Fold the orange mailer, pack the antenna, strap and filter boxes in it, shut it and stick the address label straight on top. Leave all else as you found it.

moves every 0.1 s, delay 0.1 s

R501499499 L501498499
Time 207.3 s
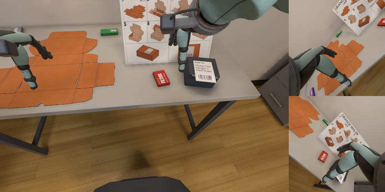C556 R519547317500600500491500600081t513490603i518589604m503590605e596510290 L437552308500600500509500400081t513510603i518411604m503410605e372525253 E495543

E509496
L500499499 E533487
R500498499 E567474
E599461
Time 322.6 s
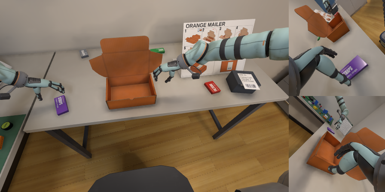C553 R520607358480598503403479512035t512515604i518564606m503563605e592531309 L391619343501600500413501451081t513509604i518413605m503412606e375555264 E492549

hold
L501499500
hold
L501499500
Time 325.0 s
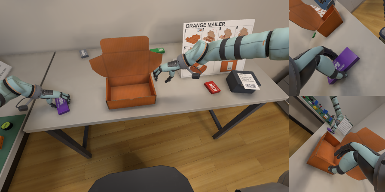C553 R520607358480598503403479511035t512515604i518564606m503563605e592531309 L393638343500600501413500451049t513491605i517429606m504431605e380567267 E492549

Li500503500
Li500504500
Lt500498500i500500499m500501500
L501498499t500493499i500502499m500503499
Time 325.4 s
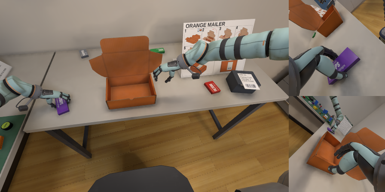C553 R520607358480598503403479512035t512515604i518564606m503563605e592531309 L393638343500600500413500451049t513492605i518432606m504430606e380566267 E492549

L501497499t500488499i500505499m500504499
Lt500488499i500507500m500504499
Lt501487498i500509499m500506499
hold
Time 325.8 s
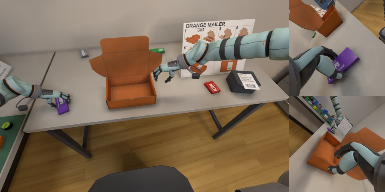C553 R520607358480598503403479511035t512515604i518564606m503563605e592531309 L393638343500600500413500451045t513489604i518432605m504431605e380566267 E492549

Lt501488499i499509499
hold
hold
L501480499
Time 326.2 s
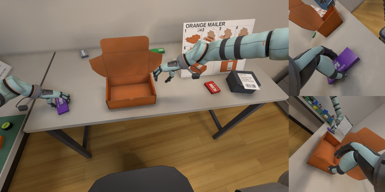C553 R520607358480598503403479512035t512515604i518564606m503563605e592531309 L393638343500600501413500451045t513490604i518433605m503432605e380566267 E492549

L501461499
L500454498
L501457498
L501473499
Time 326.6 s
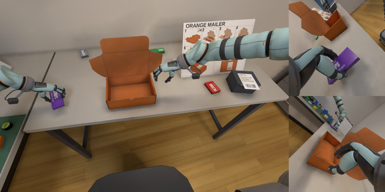C553 R520607358480598503403479511035t512515604i518564606m503563605e592531309 L393623343500600501413500451045t513490604i517433605m503432605e376559264 E492549

L500490499
hold
hold
L523497505500501500500
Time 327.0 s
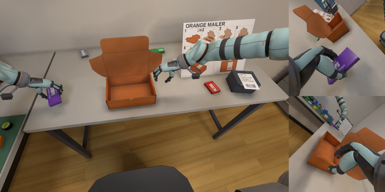C553 R520607358480598503403479512035t512515604i518564606m503563605e592531309 L392619343500600500413500451045t513490604i517433605m503432605e374555264 E492549

L546495510500502500500
L554495511500502500500
L555494512500502500500
L554495512500502500500
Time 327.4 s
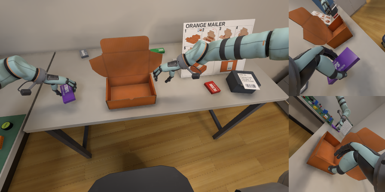C553 R520607358480598503403479511035t512515604i518564606m503563605e592531309 L411618347500600500412500453045t513490604i517433605m503432605e377555268 E492549

L553495511500502500500
L553495511
L553494511501502499500
L552494512501502499500
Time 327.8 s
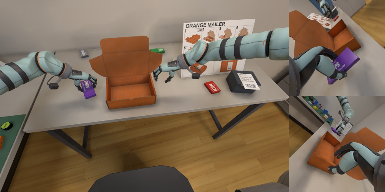C553 R520607358480598503403479512035t512515604i518564606m503563605e592531309 L434616353500600500410499456045t513490604i517433605m503432605e385556277 E492549

L552495512500502500500
L553495511500502500500
L551496511501502500500
L543501509
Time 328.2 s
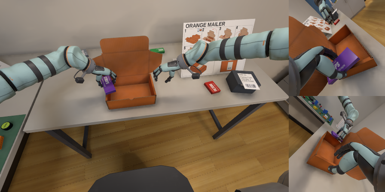C553 R520607357480598503403479512035t512515604i518564606m503563605e592531309 L457615359500600500409500459045t513490604i517433605m503432605e398556288 E492549

L534509506500501500500
L520521503
L508531501
L502536500501500499500
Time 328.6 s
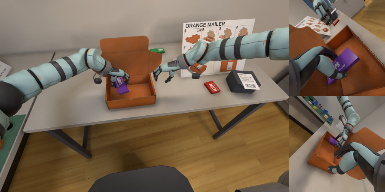C553 R519607357479598503403479512035t512515604i518564606m503563605e591531309 L469622362499600499408499460045t513490604i517433605m503432605e410560294 E492549

L500535498
L499527498
L499517498
L500507498t500487498
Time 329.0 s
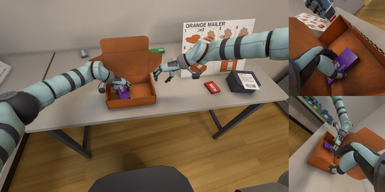C553 R520607357480598503403479512035t512515604i518564606m503563605e592531309 L470636362500600500408500460045t513490604i517433605m503432605e416569293 E492549

hold
L499498499
hold
hold
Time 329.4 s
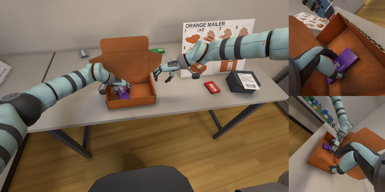C553 R520607357479598503403479512035t512515604i518564606m503563605e591531309 L470637362500600500408500460045t513490604i517433605m503432605e417570293 E492549

L500498498
hold
Lt500493500i500504500m500502500
Lt501500500i500501500m500501500
Lt500501500i500499500m500499500
Lt500501500i500498500m500498500
Lt500501500i500498500m500497500
Lt500502500i500497500m500497500
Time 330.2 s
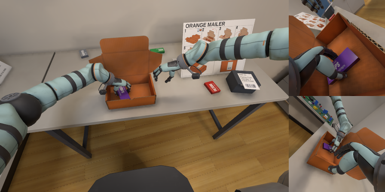C553 R520607357479598503403479512035t512515604i518564606m503563605e591531309 L470637362500600500408500460049t513492604i518431605m503431605e417570293 E492549

Lt500508500i500492500m500492500
Lt500509500i500490500m500491500
hold
Lm500496500
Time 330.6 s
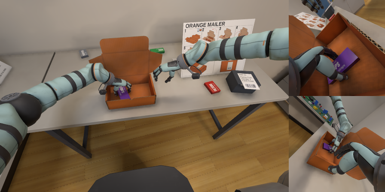C553 R520607357479598503403479512035t512515604i518564606m503563605e591531309 L470637362500600500408500460062t513498604i518423605m503423605e417570293 E492549

hold
hold
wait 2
L499489498
L499472498
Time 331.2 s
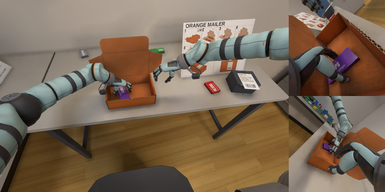C553 R520607357479598503403479512035t512515604i518564606m503563605e591531309 L470637362500600500408500460069t513502604i518420605m503420605e417570293 E492549

L499459498
L498456498
L495457495500500499500
L491459491501499498500
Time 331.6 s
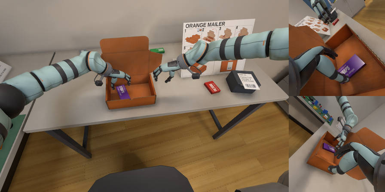C553 R520607357479598503403479511035t512515604i518564606m503563605e591531309 L469620361500600501408500460069t513502604i518420605m503420605e411562293 E492549

L484460487502498496500
L477461482503498494500e464490481
L472462479503498493500
L470463477503497493500
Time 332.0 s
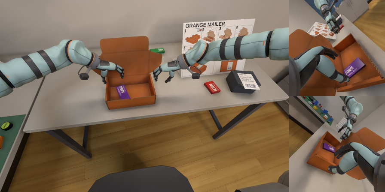C553 R519607357479598503403479511035t512515604i518564606m503563605e591531309 L462603356506600505410508458069t513502604i518420605m503420605e397554288 E492549

L470464476503497493500
L471464477503498493500
L471464477503498493500
L471463477503497493500
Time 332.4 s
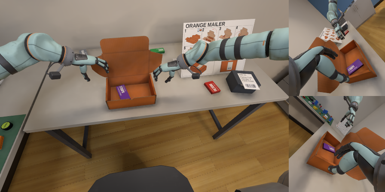C553 R520607358479598503403479511035t512515604i518564606m503563605e592531309 L448586345517598512413521454069t513502604i518420605m503420605e378547271 E492549

L471463477503497493500
L470463477503497493500
L470463477503497493500
L471463477503498493500
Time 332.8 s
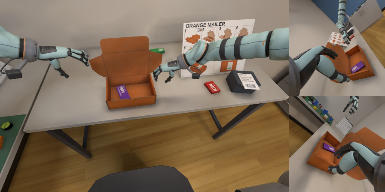C553 R520607358479598503403479511035t512515604i518564606m503563605e592531309 L437572337525595517418530452069t513502604i518420605m503420605e371543259 E492549

L471464477503498493500
L471464478503497492500
L478471483503498494500
L489485491
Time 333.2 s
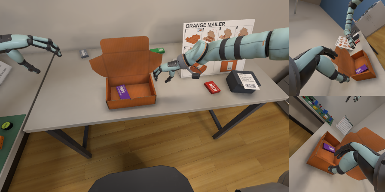C553 R520607358480598503403479511035t512515604i518564606m503563605e592531309 L424556327534591523424542451069t513502604i518420605m503420605e365535240 E492549

hold
hold
hold
hold
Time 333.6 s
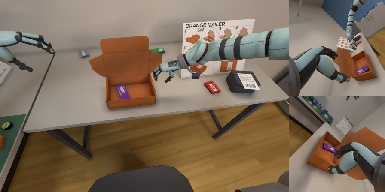C553 R520607358480598503403479512035t512515604i518564606m503563605e592531309 L423555327535591523424542451069t513502604i518420605m503420605e365534239 E492549

hold
hold
L500498498
hold
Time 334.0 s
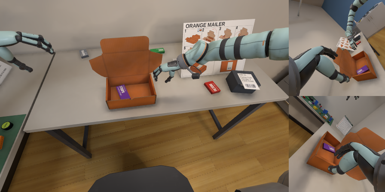C553 R520607358480598503403479511035t512515604i518564606m503563605e592531309 L423555327535591523424542451069t513502604i518420605m503420605e365534239 E492549

hold
B500499500
B503492500
B509479501
B515465502
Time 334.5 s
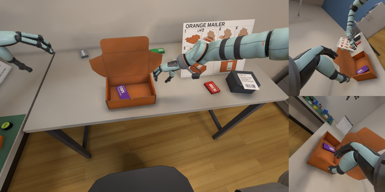C553 R520607358480598503403480511035t512515604i518564606m503563605e593531310 L423555327535591524424542451069t513502604i518420605m503420605e366534239 E492549

B519455502
B521451501
B520454501
B516462501
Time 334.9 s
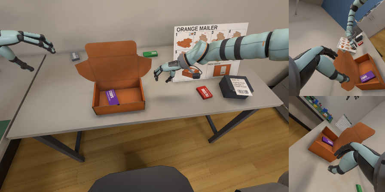C553 R520608358479598502403479512035t512515604i518564606m503563605e592531309 L424555327535591523424542451069t513502604i518420605m503420605e365535240 E492549

B510475501
B504489501
hold
hold
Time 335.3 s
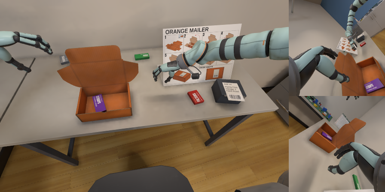C553 R518607357479598502403479512036t512515604i518564606m503563605e589530308 L422554326534591523424542451069t513502604i518420605m503420605e362534236 E491549

hold
hold
hold
hold
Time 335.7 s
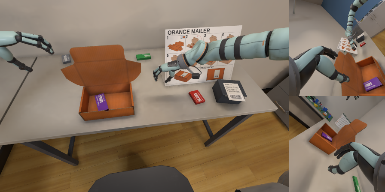C553 R520607358480598503403480511036t512515604i518564606m503563605e592531310 L423555327535591523424542451069t513502604i518420605m503420605e365534239 E492549

hold
hold
hold
R520503500500495498500t500497501i500502500m500503500
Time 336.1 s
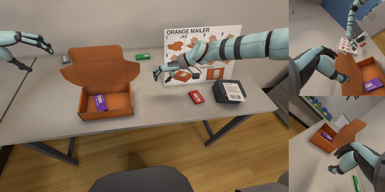C553 R520607358480598503403479511036t512515604i518564606m503563605e592531309 L423555326535591523424542451069t513502604i518420605m503420605e364534239 E492549

R540508501500491496500t500491501i500508500m500508500
R548510500501489495500t500487500i500513500m500513500
R547509500501488494500t500484500i500516500m500517500
R546509500500489494500t500482499i500516499m500518500
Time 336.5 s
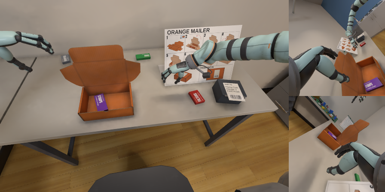C553 R533610358484599501401484500050t512508605i518571606m503571605e595533307 L423555326535591523424542451069t513502604i518420605m503420605e365534239 E492549

R546508500500489494500t500486498i500512498m500514499
R546508500500489494500i500507498
R546509500500489494500m500503500
R546510500501489494500
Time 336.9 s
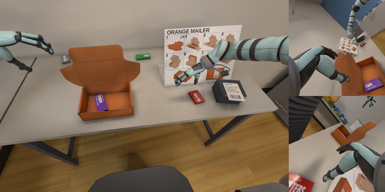C553 R554615358492600500402492484081t512490603i518588604m503589605e598535306 L423555326535591523424542451069t513502604i518420605m503420605e365534239 E492549

R542509500501490494500
R526504499500493496500
hold
R500499499
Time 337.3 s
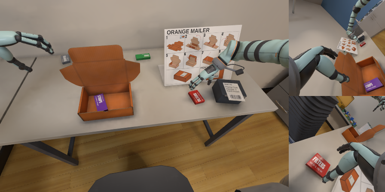C553 R571619359499600500405499469081t512489603i518589604m503590605e597539306 L423555326535591523424542451069t513502604i518420605m503420605e364534239 E492549

hold
hold
hold
hold
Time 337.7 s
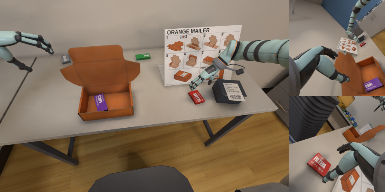C553 R571619359500600500405500469081t512489603i518589604m503590605e597539306 L423555326535591523424542451069t513502604i518420605m503420605e364534239 E492549

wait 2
R499514495t500510502i500490502m500495500
R498530492501501500500
R499532493i500492501
R499529495t500505500i500495500m500496500
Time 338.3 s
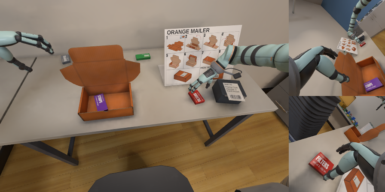C553 R570625357500600500405500470076t512496605i518582605m503586605e597542307 L423555326535591523424542451069t513502604i518420605m503420605e365534239 E492549

R499525497i500496500m500496500
R499520498t500502500i500496500m500495500
R500511498t500504500i500496500m500495500
Rt500504500i500496500m500495500
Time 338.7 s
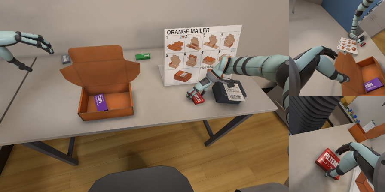C553 R570637356500600500405500470065t512501605i518576606m503582605e595551307 L423555326535591523424542451069t513502604i518420605m503420605e364534239 E492549

Ri500496500m500495500
Rt500504500i500496500m500495500
Rt500504500i500496500m500495500
Ri500496500m500495500
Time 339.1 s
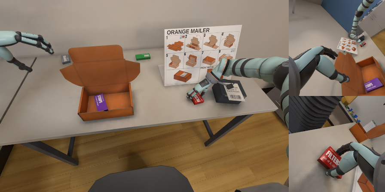C553 R570638356500600500405500470056t512505605i518571606m503575605e595552307 L423555326535591523424542451069t513502604i518420605m503420605e364534239 E492549

Rt500499500i500501500m500495500
Rm500495500
Rm500495500
Rt501504500i500498500m500500499
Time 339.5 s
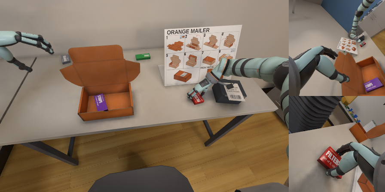C553 R570638356500600500405500470054t512504605i518571606m503570606e595552307 L423555326535591523424542451069t513502604i518420605m503420605e364534239 E492549

Rt501510500i500494500m500500499
Rt501515499i500491499m500498499
Rt500513499m500496499
Ri500491499m500494499
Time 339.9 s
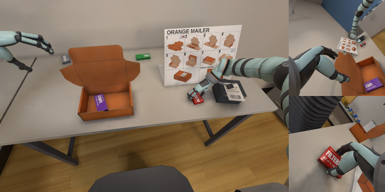C553 R570638356500600500405500470051t513507605i518570606m503570605e595551307 L423555326535591523424542451069t513502604i518420605m503420605e364534239 E492549

R500499500t500512499
hold
Rm500495500
hold
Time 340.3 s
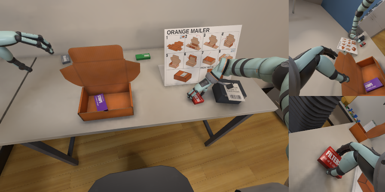C553 R570638356500600500405500470050t513507604i518569605m503569605e594552307 L423555326535591523424542451069t513502604i518420605m503420605e364534239 E492549

hold
R500479499
R500460499e508470499
R500454499e507466497
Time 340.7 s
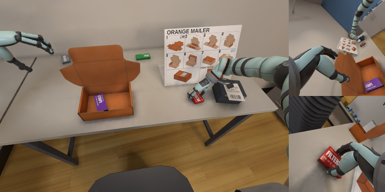C553 R570635356500600500405500470050t512507604i518569605m503569605e595549307 L423555326535591523424542451069t513502604i518420605m503420605e364534239 E492549

R500457498
R500473498
R500490499
hold
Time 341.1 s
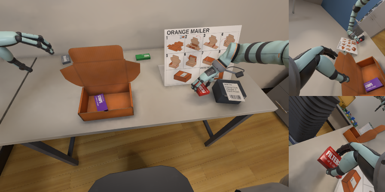C553 R570619357500600501404500470050t512507604i518569605m503569605e599537305 L423555327535591523424542451069t513502604i518420605m503420605e365534239 E492549

hold
hold
hold
R479497496500503500500
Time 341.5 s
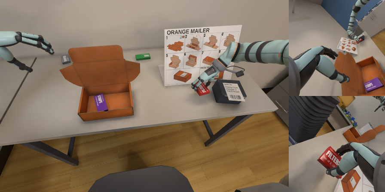C553 R570619356500600500405500470050t512507604i518569605m503569605e599537305 L423555327535591523424542451069t513502604i518420605m503420605e364534239 E492549

R457496495500505500500
R449496494500506500500
R449496494500506500500
R450496494500506500500
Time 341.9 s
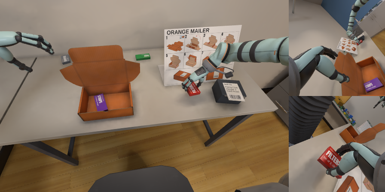C553 R552618355500600500403500477050t512507604i518569605m503569605e595534307 L423555327535591523424542451069t513502604i518420605m503420605e364534239 E492549

R450495495500506501500
R450496494500506501500
R450496494500505501500
R451496495500505501500
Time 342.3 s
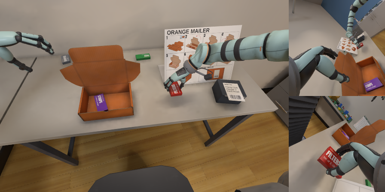C553 R533617353500600500401500485050t512507604i518569605m503569605e590532310 L423555327535591523424542451069t513502604i518420605m503420605e364534239 E492549

R451496495501506500500
R450496494501506500500e467494511
R450496494500506501500e463493510
R451496494500506501500e462494508
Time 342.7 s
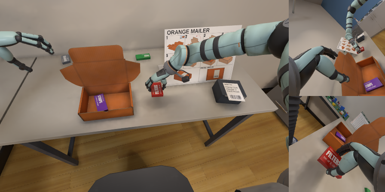C553 R511616351500600500400500493050t512507604i518569605m503569605e577530315 L423555326535591523424542451069t513502604i518420605m503420605e365534239 E492549

R451496494500506500500e462497506
R451495494500506500500e461498504
R451496495501506501500e457498502
R452496495501505501500e456500500
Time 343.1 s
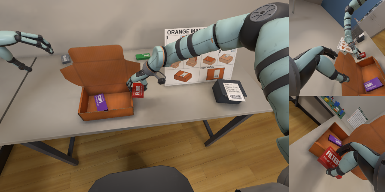C553 R486615349500600499400500504050t512507604i518569605m503569605e555526318 L423555326535591523424542451069t513502604i518420605m503420605e365534239 E492549

R454498495501505500500e458502497
R463506496501505500500
R474515497
R487525498500502501500
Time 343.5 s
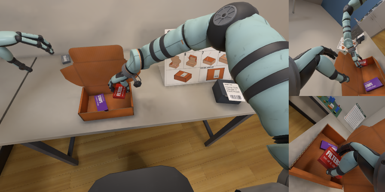C553 R469616348501600500401501511050t512507604i518569605m503569605e542528317 L423555326535591523424542451069t513502604i518420605m503420605e365534239 E492549

R497531499
R501533499
R501532499
R501524499
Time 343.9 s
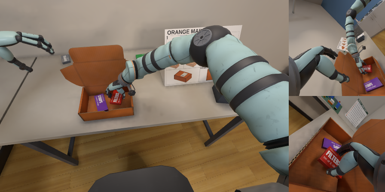C553 R465631347500600499401500512050t512507604i518569605m503569605e537543317 L423555326535591523424542451069t513502604i518420605m503420605e365534239 E492549

R501515499
R501507499
hold
R502498499
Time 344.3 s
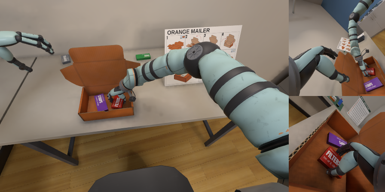C553 R465638347500600500401500512050t512507604i518569605m503569605e536547316 L423555326535591523424542451069t513502604i518420605m503420605e365534239 E492549

R502498499
hold
hold
hold
R502498499
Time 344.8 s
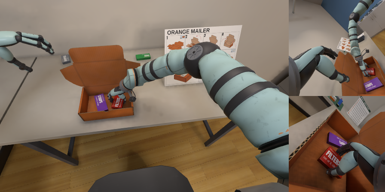C553 R465638347500600500401500512050t512507604i518569605m503569605e536547316 L423555326535591523424542451069t513502604i518420605m503420605e365534239 E492549

hold
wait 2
Rt500506500i499496500m500497500
Rt499500500i500499500m500499500
Rt500499500i500501500m500501500
